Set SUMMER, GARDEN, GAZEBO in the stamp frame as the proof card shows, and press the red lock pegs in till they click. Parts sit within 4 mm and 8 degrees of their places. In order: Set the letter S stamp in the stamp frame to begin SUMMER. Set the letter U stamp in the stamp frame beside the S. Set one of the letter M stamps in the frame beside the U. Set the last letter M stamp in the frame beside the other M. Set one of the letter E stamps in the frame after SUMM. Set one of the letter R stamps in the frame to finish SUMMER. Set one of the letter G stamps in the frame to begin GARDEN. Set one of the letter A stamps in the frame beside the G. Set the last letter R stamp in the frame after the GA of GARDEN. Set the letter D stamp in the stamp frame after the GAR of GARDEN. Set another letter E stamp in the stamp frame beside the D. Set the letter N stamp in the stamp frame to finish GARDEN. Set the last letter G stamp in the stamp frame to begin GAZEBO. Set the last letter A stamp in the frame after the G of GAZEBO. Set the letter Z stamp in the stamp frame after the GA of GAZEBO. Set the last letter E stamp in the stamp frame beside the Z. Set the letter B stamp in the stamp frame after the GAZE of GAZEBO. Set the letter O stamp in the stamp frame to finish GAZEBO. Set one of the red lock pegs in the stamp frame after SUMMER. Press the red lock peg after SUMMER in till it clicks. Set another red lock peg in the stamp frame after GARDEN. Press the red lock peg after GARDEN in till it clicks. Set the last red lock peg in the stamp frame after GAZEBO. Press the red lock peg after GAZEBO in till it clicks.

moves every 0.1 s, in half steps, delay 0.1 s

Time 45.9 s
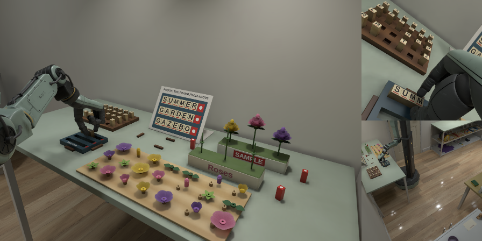C522 R417599466500600501562499578009t519536648i521576651m508552586r487548579e407555354

R500476500
R504470506m500501502
R514468522
R526472543502500501500
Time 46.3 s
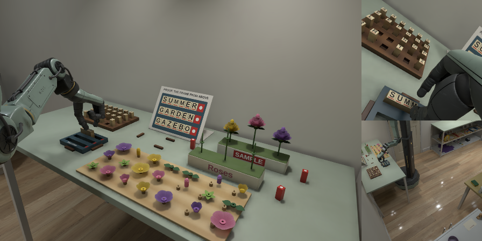C522 R417593467500600502562499578009t519536648i521576651m508552589r487548579e407555355

R538478566
R546484581501500498500
R553488591502500496500
R557492597503500497500
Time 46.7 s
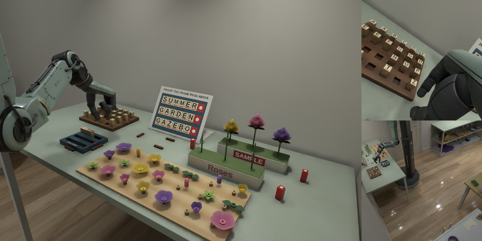C522 R428589485501600502562498578010t519536648i521576651m508553589r487548579e407555374

R558494598503500497500
R556496592503498497500
R554500584
R547504575503498499500
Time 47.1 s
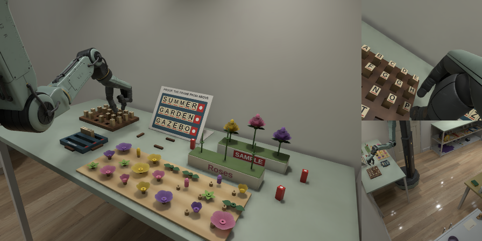C522 R440588505502600503561496579010t519536648i521576651m508553589r487548579e411552394

R538510562503496499500
R530514549501496498500
R522518534498496499500
R510518520497496501500
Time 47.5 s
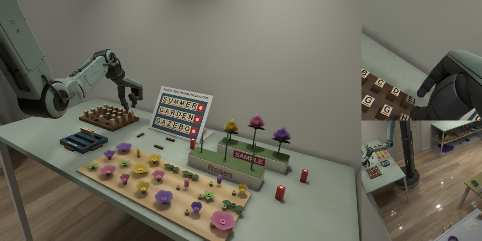C522 R447591516502600502559497581010t519536648i521576651m508553589r487548579e415548405

R503512508
hold
hold
hold
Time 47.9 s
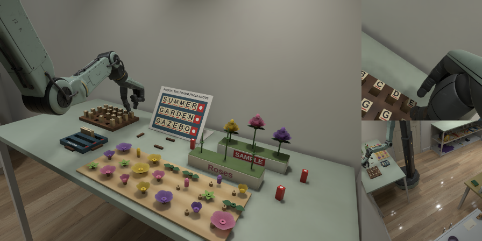C522 R448592517501600502558498581010t519536648i521576651m508553589r487548579e415547406

R497508503500498500500
R494516504
R494522504
R497524503
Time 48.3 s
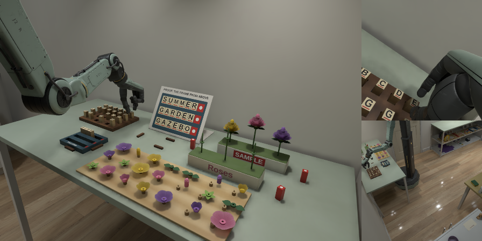C522 R447595518501600502558498582010t519536648i521576651m508553589r487548579e415547406

R497518501
R500512500
R500506500
R500502500
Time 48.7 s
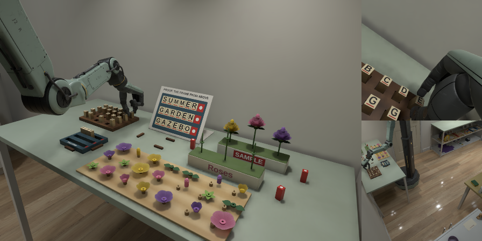C522 R447599518501600502558498582010t519536648i521576651m508553589r487548579e415547406

hold
hold
Rt500503500i500495499
Rt500504500i501493499
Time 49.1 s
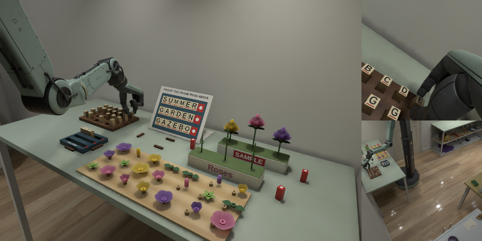C522 R447599518501600502558498582009t519536648i521576651m508553589r487548579e415547406

Rt500504500i501494500
Rt500504500i501496500
Rt500504499i500497499
Rt501509497i501491496m500500496r500500497
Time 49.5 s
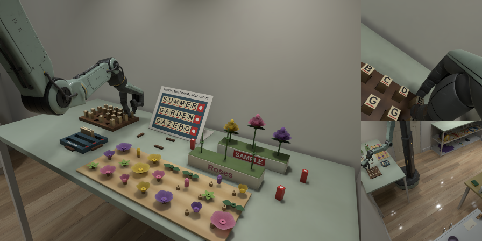C522 R447599518501600502558498582004t520539649i522571651m508553589r487548579e415547406

Rt501513496i502487495r500500496
Rm500500496
R500498500t501513496i502487496m500500496r500500497
R500492500m500500496r500500497
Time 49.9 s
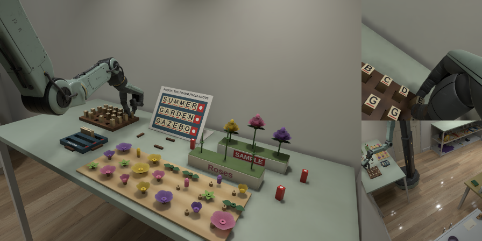C522 R447599518501600502558498582002t519540648i522570650m508553584r487548575e415547406

R500484500t502513496m500500496r500500497
R500478500m500500496r500501497
R500470500r500501497
R500462500m500500497r500501497
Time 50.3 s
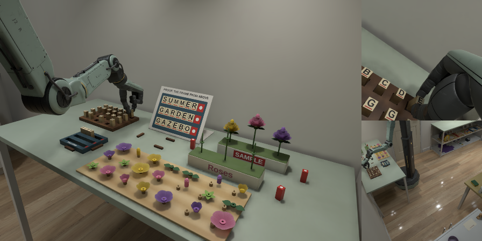C522 R447594518501600502558498582002t519540648i521570650m508553579r487549571e415547406

R500462500
R500474500m500501497r500501498
R500484500
hold
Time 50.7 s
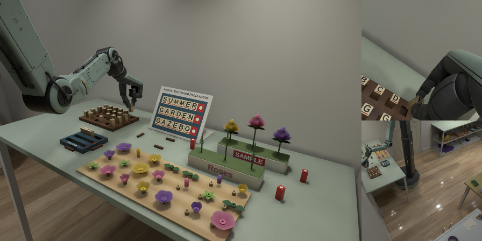C522 R447588518501600502558498582002t519540648i521570650m508554576r487550569e415547407

Rr500501499
hold
hold
R494488484503502497500
R489476466506502496500
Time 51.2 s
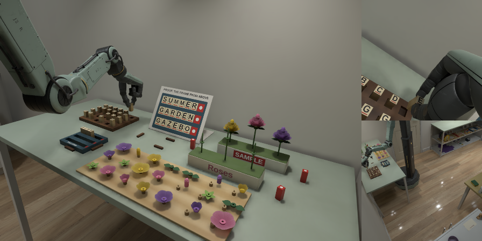C522 R446587518502600502558497582003t519540648i521570650m508554576r487551567e415547407

R481478441506502496500
R473486419503504497500
R466500403499504497500
R462510392496502498500
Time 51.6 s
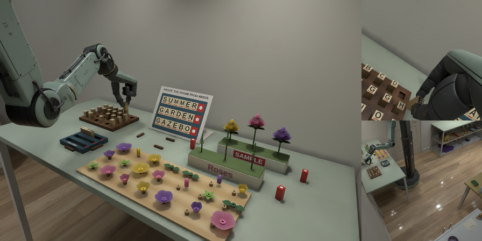C522 R442583504505600506560492580003t519540648i521570650m508554576r487551567e411552394

R457520388496500500500
R455524389494500499500
R456526396493498501500
R459526408493498501500
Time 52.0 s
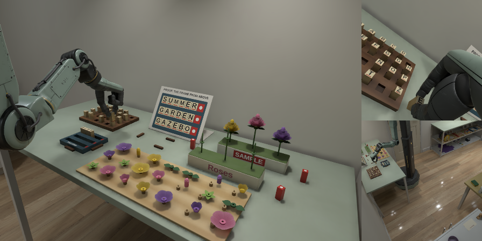C522 R431588477506600503559494580003t519540648i521570650m508554576r487551567e406556366

R462524425495498502500
R463522441497496503500
R467520461499496506500
R475518477501498507500
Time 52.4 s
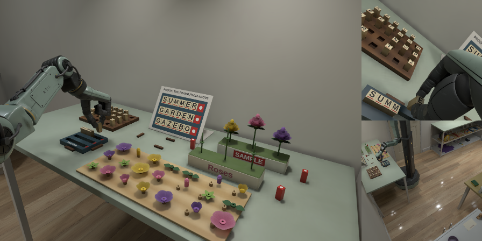C522 R424592464504600502558496582003t519540648i521570650m508554576r487551567e406555354

R487512490
hold
R500500500
hold
R499500502
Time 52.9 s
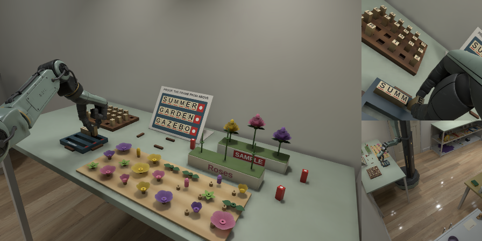C522 R422594462502600502557497582003t519540648i521570650m508554576r487551567e406554349

R497502503501504503500
R495504506500506504500
R495506506500506504500
R497510503499504502500
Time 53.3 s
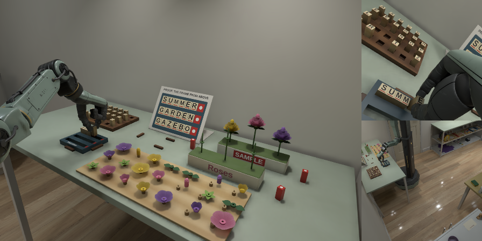C522 R421595464499600502560499580003t519540648i521570650m508554576r487551567e406554351

R498512499
R500510500
R500510500
R500512500
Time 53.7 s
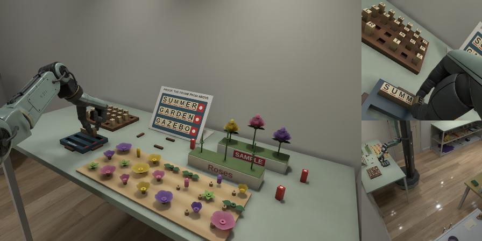C522 R420597464499600502561499579003t519540648i521570650m508554576r487551567e407554351

R498512499
R498512499
R500510500
R500508500
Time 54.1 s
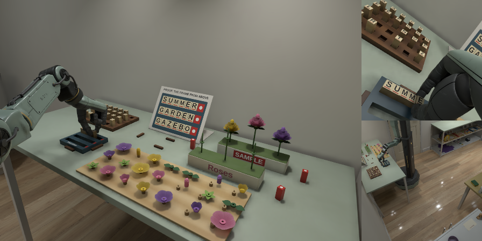C522 R420600464499600502561499579003t519540648i521570650m508554576r487551567e407554350

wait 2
Rt502510497i502489496
Rt501504499i501496499
Rt500499500i500501500
hold
Rt500499500i500501500
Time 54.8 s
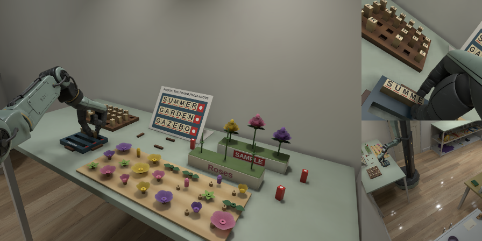C522 R420600464499600502561499579005t519539648i522572650m508554576r487551567e407554350

Ri500501500
Rt500498500i499502500
Rt500498500
Rm500500501r500500501
Ri500502500m500500502r500498506
Ri500502500m500498508r500499506
Ri500502500m500499505r500499507
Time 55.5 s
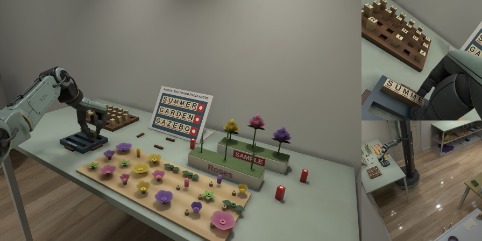C522 R420600464499600502561499579009t519536648i521575650m509554577r487550571e407554350

R500498500m499499508r500499506
R500496500m499500506r500499505
R500494500m500500506r500499503
R500490500
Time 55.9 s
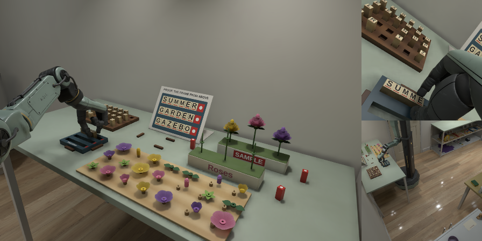C522 R420600463499600502561499579009t519536648i521576650m508552586r487549578e407554350

R500484500m500500502r500500501
R500476500
R499472502
R493468519
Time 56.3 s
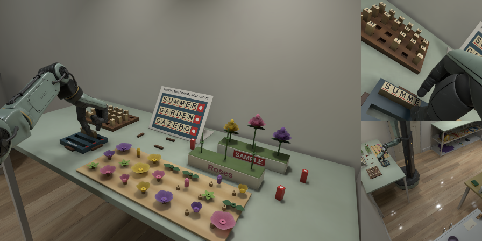C522 R420596463499600502561499579009t519536648i521576650m508552589r487549580e407554351

R485466542501500498500
R474470570503498499500
R467480590503498499500
R461488603503496499500
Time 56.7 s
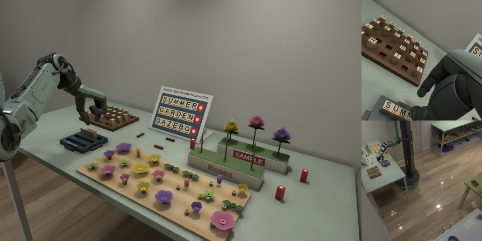C522 R417590472500600503560497580009t519536648i521576650m508552589r487549580e407555361

R457494608504496500500
R459498602504496500500
R463502595
R468508580500498500500
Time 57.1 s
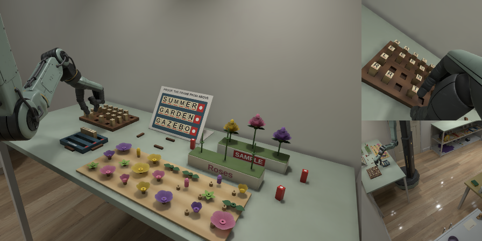C522 R407588498501600505558495581009t519536648i521576650m508552589r487549580e403553387

R472512564
R481516546498500499500
R488520530496502498500
R496514514
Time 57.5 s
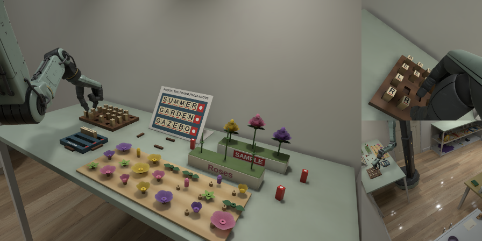C522 R402591510501600503558497582009t519536648i521576650m508552589r487549580e401551397

hold
hold
hold
R496508500500498500500
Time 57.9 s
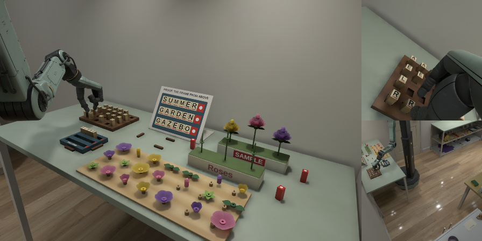C522 R401592512502600502558497581009t519536648i521576650m508552589r487549580e401550399

R492518503
R492522503
R495522502
R499518502
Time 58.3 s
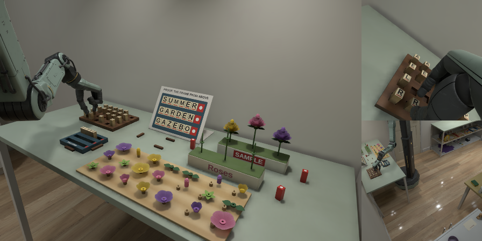C522 R400596512502600502558497582009t519536648i521576650m508552589r487549580e400550399

R500512500
R500506500
hold
hold
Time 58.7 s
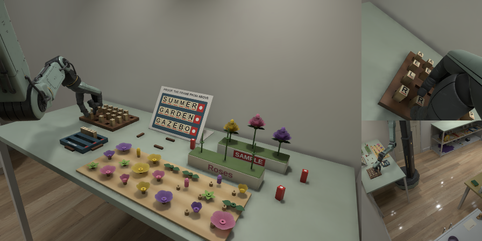C522 R400599512502600502558497582009t519536648i521576650m508552589r487549580e400550399

hold
Rt500502500i500497500
Rt500504500i500495500
Ri500495500
Rt500503500i501495500
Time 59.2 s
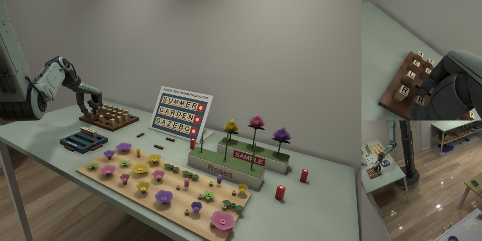C522 R400599512502600502558497582004t519539648i521573650m508552589r487549580e400550399

Rt500499500i500498499
Rt501505499i501494498m500500499r500500499
Rt501511497i501489496m500500496r500500496
Rt501515496i502487496
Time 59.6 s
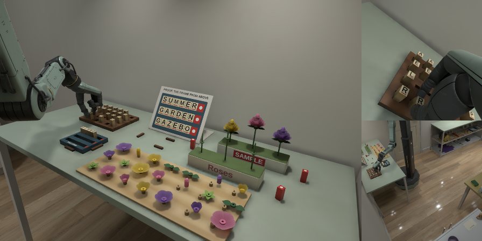C522 R400599512502600502558497582003t520540648i521570650m508552588r487549578e400550399

R500498500m500500496r500500496
R500492500t502514496i502487496m500500496r500500497
R500484500m500500496r500500497
R501478498m500500496r500501497
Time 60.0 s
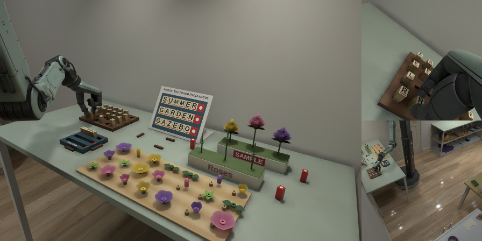C522 R400597512502600502558497582002t519540648i521570650m508552583r487549574e400550399

R501470498m500500496r500501497
R500462500
R500464500m500500497r500501497
R500474500
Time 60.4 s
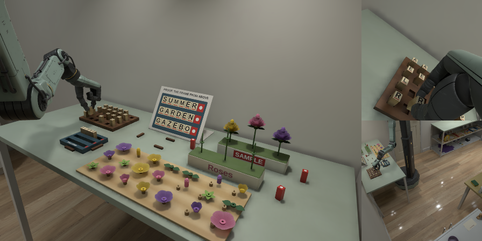C522 R400590512502600503558497582002t519540648i521570650m508553579r487550571e400550400

R500486500m500501498r500501498
R500494500
hold
hold
R507488485504498502500
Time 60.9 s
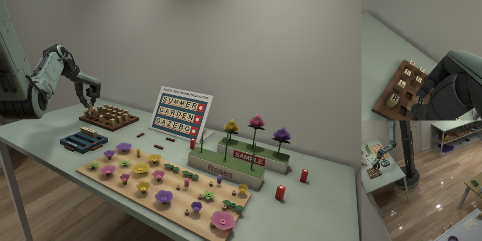C522 R400588512502600502558497582002t519540648i521570650m508554577r487551568e400550401

R518478466505496503500
R530478445504496500500
R538484427503498499500
R546492409501500498500
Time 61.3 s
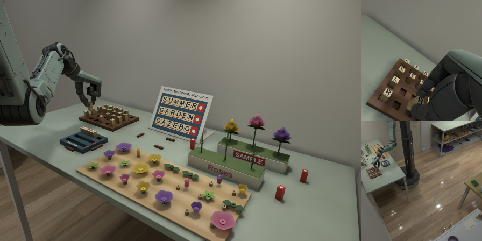C522 R403584506501600505556495583002t519540648i521570650m508554577r487551568e402552393

R553496399499502497500
R556502394497504497500
R554506393497504497500
R550512397497502497500
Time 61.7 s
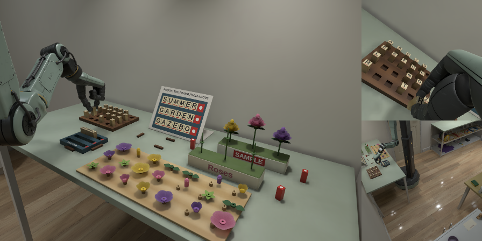C522 R416583481503600506557494582002t519540648i521570650m508554576r487551568e406556366

R543518407495502496500
R530530430496502498500
R519540449495502502500
R509542471496500505500
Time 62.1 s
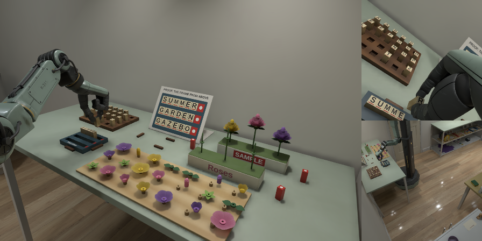C522 R424587464504600504557494582002t519540648i521570650m508554576r487551568e406555352

R501534489498500504500
R499520497499500502500
hold
hold
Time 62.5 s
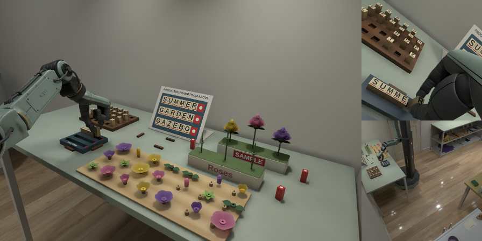C522 R425594460502600502558497582002t519540648i521570650m508554576r487551568e405554347

hold
R499502502499502502500
R496504505499504502500
R495506506499506502500
R496508505499504502500
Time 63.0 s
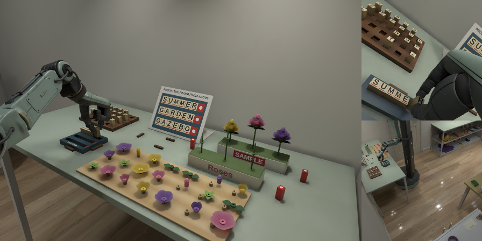C522 R424595461501600502559498581002t519540648i521570650m508554576r487551568e406554348

R499508502
R500510500
R500512500
R500512500
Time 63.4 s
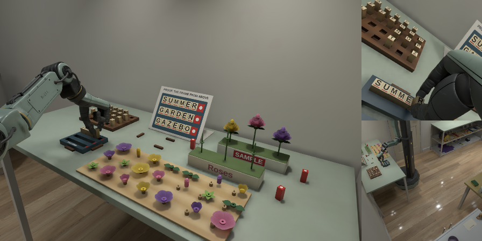C522 R424597461500600501560499580002t519540648i521570650m508554576r487551568e406554349

R499510502
R499510502
R500510500
R501510498
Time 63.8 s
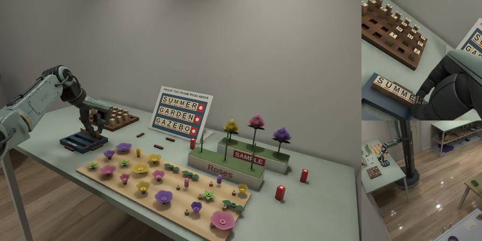C522 R424599462500600501560499580002t519540648i521570650m508554576r487551568e406554349

R500506500
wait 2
Rt502510497i501491497
Rt500503499i500497499
Rt500499500i500501500
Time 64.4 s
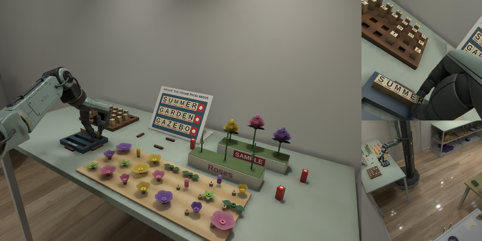C522 R424600462500600502560499580003t519540648i521570650m508554576r487551568e406554349

hold
Rt500499500i500501500
Ri500501500
Rt500497500i499503500
hold
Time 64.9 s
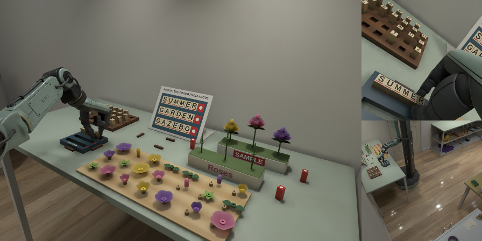C522 R424600462500600501560499580006t519538648i521572650m508554576r487551568e406554348

Ri499503500m500500502r500499502
Rt501500500i500502500m500499506r500498506
Rm500499504r500499506
R500498500m500499508r500499507
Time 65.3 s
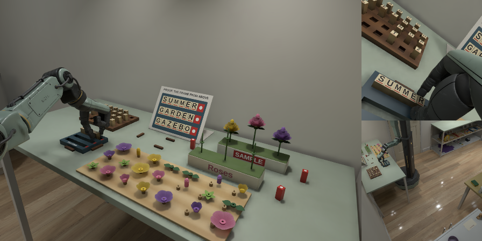C522 R424600462500600501560499580009t519536648i521576650m508553579r487550571e406554348

Rr500499506
R500496500m500500506
R500494500
R500490500m500501503r500500501
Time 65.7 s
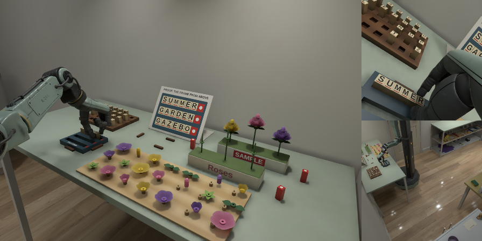C522 R424600462500600502560499580009t520536648i521576650m508552587r487548579e406554348

R500484500
R501476498
R502470505
R506466525
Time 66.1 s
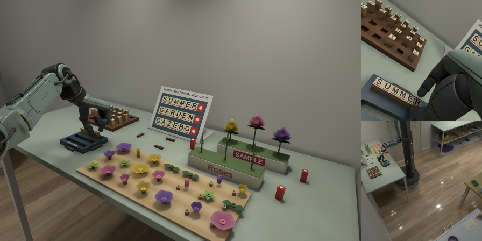C522 R424596461500600502560499580009t520536648i521576650m508553590r487548580e406554349

R510466551503500499500
R517474578
R522482600503500499500
R523488612503500499500
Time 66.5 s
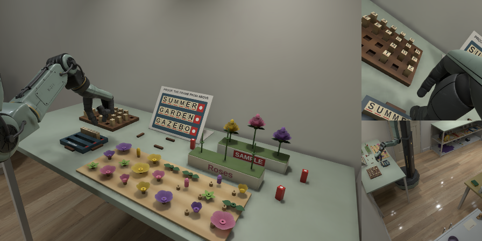C522 R426590472500600503560498580009t520536648i521576650m508553590r487548580e406555361

R523494617503498497500
R524498610
R522502600503498499500
R519508584
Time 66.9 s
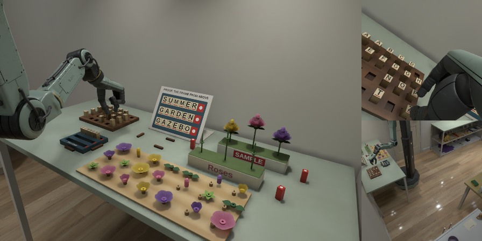C522 R431588497501600504560496580009t520536648i521576650m508553590r487548580e408554385

R515514567500498500500
R509520546498498499500
R504522529498498499500
R501514512
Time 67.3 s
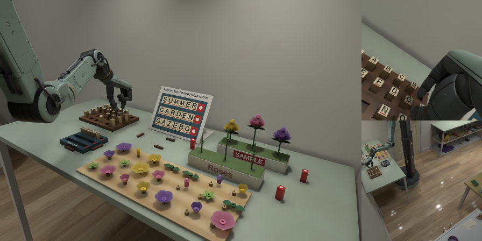C522 R435591512501600503559497581009t520536648i521576650m508553590r487548580e410550399

hold
hold
hold
R497510503
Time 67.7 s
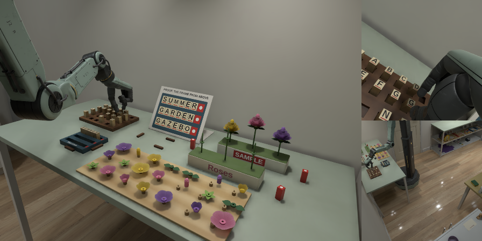C522 R435592514501600503558497581009t520536648i521576650m508553590r487548580e410550401

R494518504500498500500
R494522504
R495522502
R497518501
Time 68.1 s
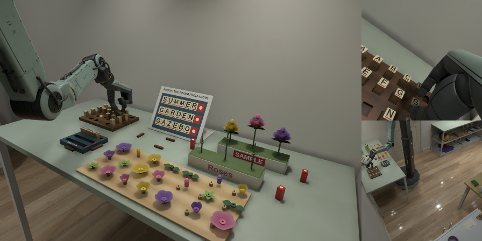C522 R434596515501600502557497582009t520536648i521576650m508553590r487548580e410550401

R500512500
R500506500
hold
hold
